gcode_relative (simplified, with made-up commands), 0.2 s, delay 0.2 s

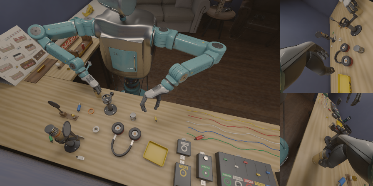R 349 -144 67, 0 0 -100, 44 90 0, 34, tips 15 21 125, 21 70 125, 4 70 125. L 487 268 231, 39 2 -92, -44 88 -17, 42, tips 15 -18 125, 21 -75 126, 4 -76 125. Base. Camera 834 302 823, -58 -15 -80, -26 97 0

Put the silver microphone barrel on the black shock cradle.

T1 G91 G1 X0.2 Y-0.2 Z14.7 A0.0 B0.0 C0.0 S18.9
T1 M100 (index) -0.8 -1.4 -0.2
T1 M100 (middle) 0.0 -0.9 -0.1
